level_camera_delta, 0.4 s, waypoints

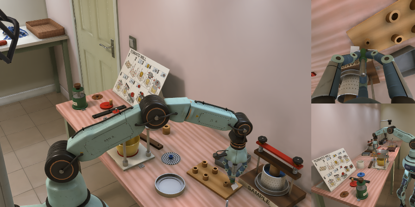R 323 960 1094, 0 100 0, 27 0 96, 14, tips 0 -15 146, 13 8 146, -13 7 146. Base. Camera 1043, 0 49 87, 100 0 0

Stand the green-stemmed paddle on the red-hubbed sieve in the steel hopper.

R470420520503496491486t500512494i485490491m514492492 B500500500
